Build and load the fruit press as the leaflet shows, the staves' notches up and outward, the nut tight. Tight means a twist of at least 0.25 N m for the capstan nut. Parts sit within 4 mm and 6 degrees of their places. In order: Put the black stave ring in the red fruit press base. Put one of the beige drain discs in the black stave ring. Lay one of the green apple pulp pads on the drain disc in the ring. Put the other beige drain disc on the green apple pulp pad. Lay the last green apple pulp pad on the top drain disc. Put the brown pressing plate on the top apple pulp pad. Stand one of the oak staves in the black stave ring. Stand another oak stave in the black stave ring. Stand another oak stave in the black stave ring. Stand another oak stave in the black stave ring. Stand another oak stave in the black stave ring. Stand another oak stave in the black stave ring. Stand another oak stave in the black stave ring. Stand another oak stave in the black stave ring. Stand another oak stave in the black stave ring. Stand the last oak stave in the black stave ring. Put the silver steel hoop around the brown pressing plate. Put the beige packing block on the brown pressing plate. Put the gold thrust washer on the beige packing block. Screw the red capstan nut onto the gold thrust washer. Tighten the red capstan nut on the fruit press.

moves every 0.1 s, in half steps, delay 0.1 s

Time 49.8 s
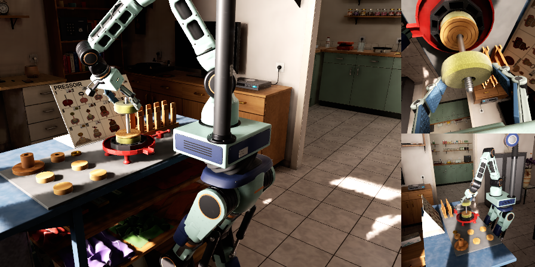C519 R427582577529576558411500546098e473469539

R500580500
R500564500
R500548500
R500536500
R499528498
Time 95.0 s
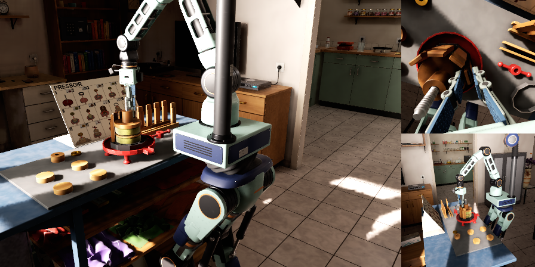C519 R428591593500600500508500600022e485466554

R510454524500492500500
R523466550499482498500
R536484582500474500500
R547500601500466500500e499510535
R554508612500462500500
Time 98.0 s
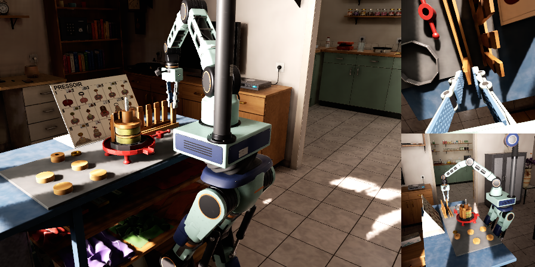C519 R465603672500600500423500564022e493491600

R500498500500500500478
hold
R500500500
hold
hold
hold
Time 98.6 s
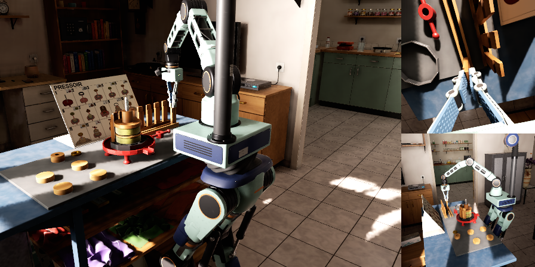C519 R464603672500600500423500564007e493491600

hold
hold
R500478500
R498456499
R491436488500504500500
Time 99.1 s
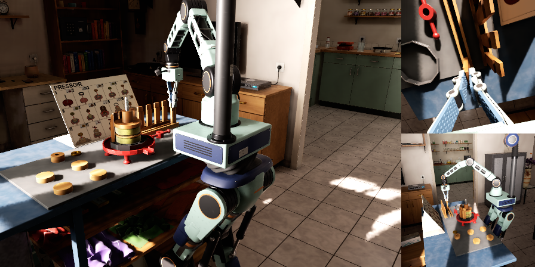C519 R464601672500600500423500564007e493491600

R481436474500510500500
R459454445500522500500
R437476417500532500500e468460440
R426488406500538500500
R425488404498540501500
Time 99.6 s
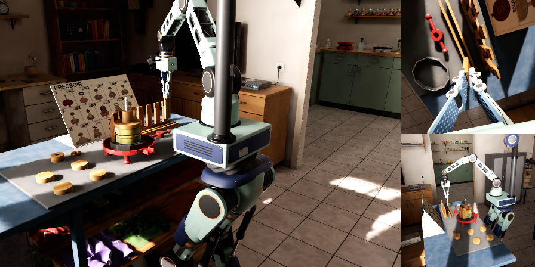C519 R456588661500600501434499575007e490481589

R428490405498538501500
R427490403498538501500
R428490407498538501500
R428490405498538501500
R428492405498538501500
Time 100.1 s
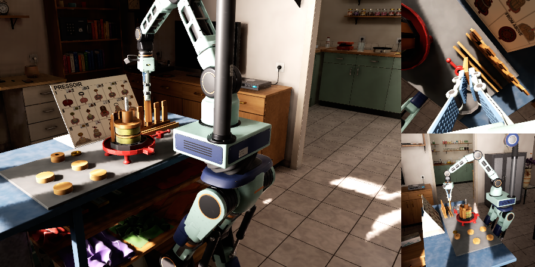C519 R436585635500600501466499594007e483473573

R427492403498540501500
R427490403498540501500
R430490405498538501500
R429490401498538501500
R433490402500538500500
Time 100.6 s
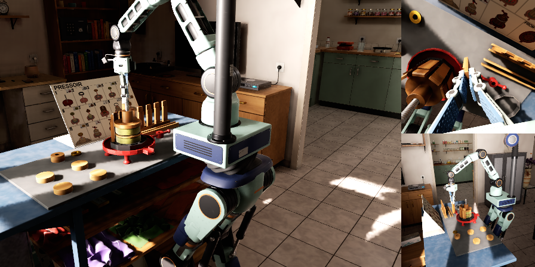C519 R416583608500600500502500600007e476471560

R440490398501540502500
R452490393499540502500
R475490389498538501500
R499490386498540501500
R536490402498542501500
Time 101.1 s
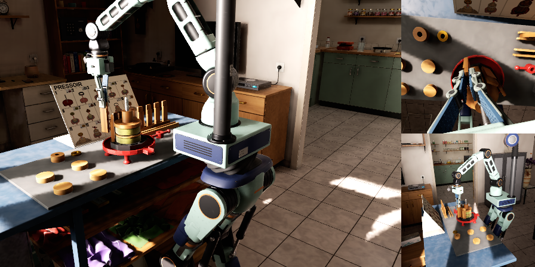C519 R402580580500600501538499592007e473470547

R563492426498540501500
R562504461498528501500
R545520490498516499500
R529528507
R518524512
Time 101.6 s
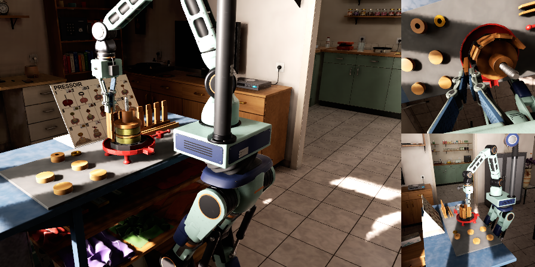C519 R415581563499600500564500577007e485463539

R506512509
hold
R500500500
hold
hold
R501506502500502500500
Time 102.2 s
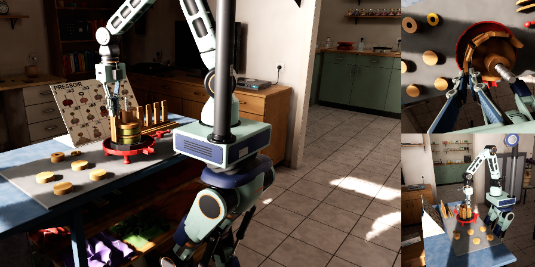C519 R417584565500600500564500577007e484463540

R501510504501502498500
R501514504
R501514502
R502518499e488504495
R500520500
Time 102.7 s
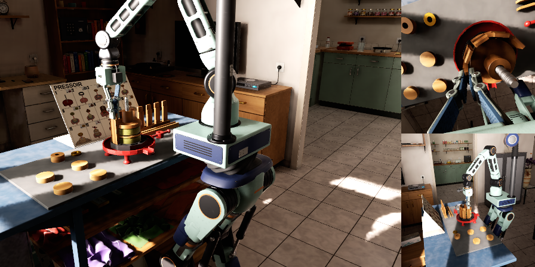C519 R417587566501600500565499576007e482464541

R500522500
R500520500
R499512498
hold
R500502500
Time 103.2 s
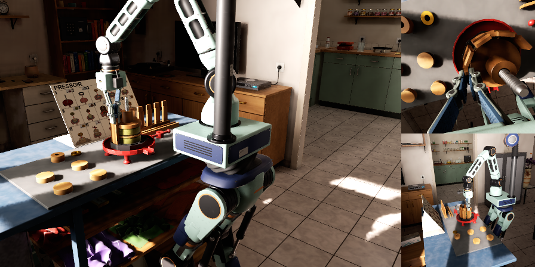C519 R417591565501600501565499576007e479465540

hold
R500502500498500501515
hold
R500502500500500500500
R500500500
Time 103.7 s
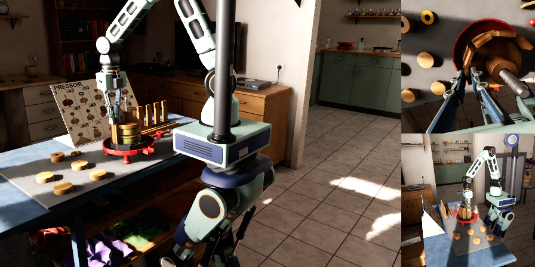C519 R417592565501600500565499576021e479466540

hold
hold
R500478500
R499458502500502500500
R490454519500512500500
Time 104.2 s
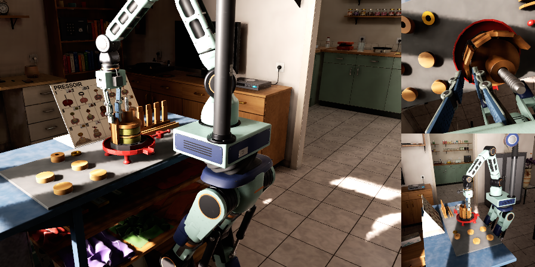C519 R417588565501600500565499576022e480465540

R479464540500524500500
R464484569500540500500
R452500593500554500500
R447508607500562500500
R454510609501564502500
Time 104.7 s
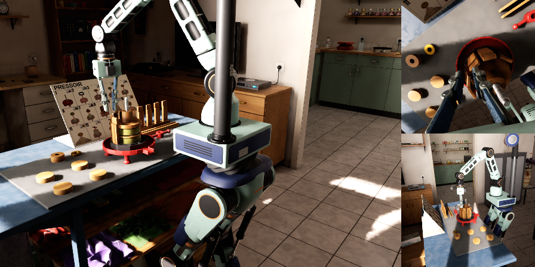C519 R408583582501600500587499549022e475468544

R471508611501566502500
R486508613501566502500
R507508614502568501500
R525508613502566501500
R541508609502564501500
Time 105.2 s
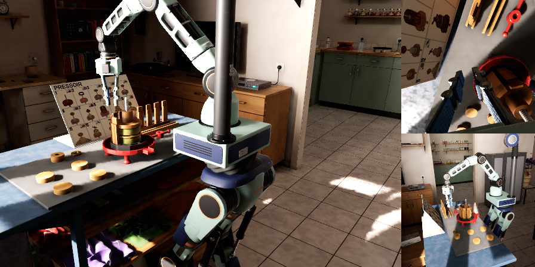C519 R404585613501600499599499488022e462480555

R550508607502562501500
R549508595502556501500
R547510587502552501500
R529522555501532502500
R512530522500514500500
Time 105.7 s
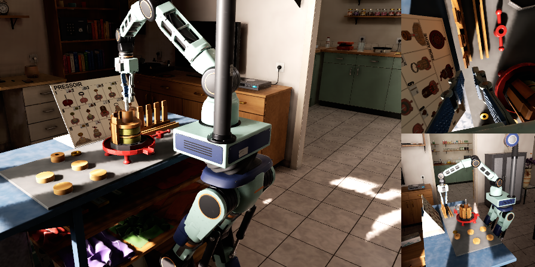C519 R417588639500600500579500439022e460487568

R501522504
hold
R500500500
hold
R500502500
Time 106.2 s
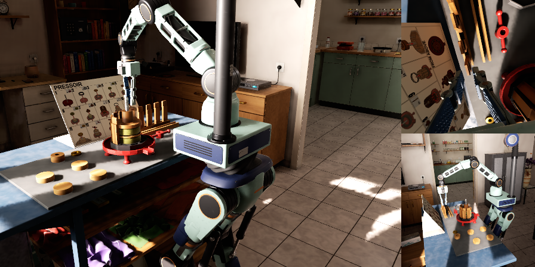C519 R417592640500600499577499437022e459489571

R500516500
R500532500500502500500e487514499
R498540501
R498538501
R500532500
